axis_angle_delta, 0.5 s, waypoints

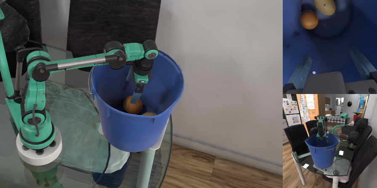R 292 -69 235, -19 9 -98, -35 -94 -2, 76. Camera -155 -771 1275, 35 51 -79, 88 -48 8

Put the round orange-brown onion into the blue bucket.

position: -1.4 0.6 9.5; rotation: -0.45 -0.89 0.05 10.5
